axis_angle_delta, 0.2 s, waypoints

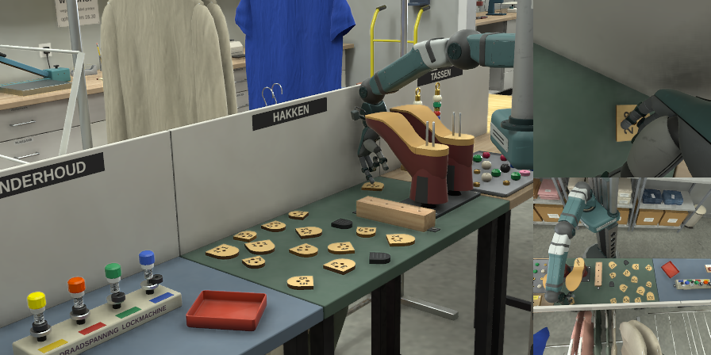R 515 432 858, -53 -36 -77, 64 42 -64, 47, tips 15 4 124, 15 89 125, 6 43 74. Base. Camera -1530 538 1440, 96 10 -28, 9 -99 -4

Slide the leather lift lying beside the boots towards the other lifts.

position: 0.3 0.0 -0.6; rotation: -0.63 -0.67 0.39 0.1; gripper: 4.7; thumb: 0.0 0.0 0.0; index: 0.0 0.0 0.0; middle: 0.0 0.0 0.1
base: 0.0 0.0 0.0
